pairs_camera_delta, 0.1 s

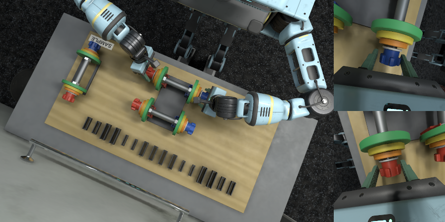R -71 -167 1103, 26 37 89, -40 88 -25, 58. L 162 -56 1089, -23 -20 95, 39 -91 -10, 59. Base. Camera 1160, -1 -12 -99

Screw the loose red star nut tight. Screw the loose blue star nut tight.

R: position x=-2 y=+9 z=+28 rotation rx=+0.3 ry=+0.1 rz=-0.1 grip=-1 | L: position x=+4 y=-5 z=+35 rotation rx=-0.1 ry=+0.0 rz=-0.1 grip=-1 | base forward=+0 left=+0 turn_left=+0.0
